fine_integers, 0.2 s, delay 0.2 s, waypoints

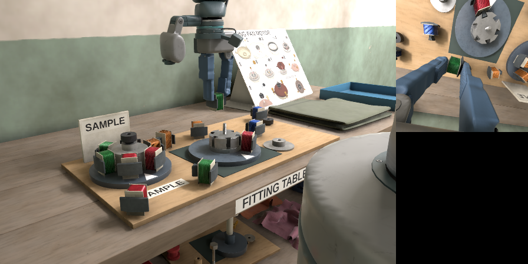R 606 -187 125, -1 0 -100, 4 100 0, 30. Camera -17 343 292, 75 -59 -31, -62 -78 -1
60575,-18671,12515,-593,-31348,6,3033

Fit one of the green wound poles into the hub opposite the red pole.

58309,-13209,12572,-11155,-29282,-10,2054
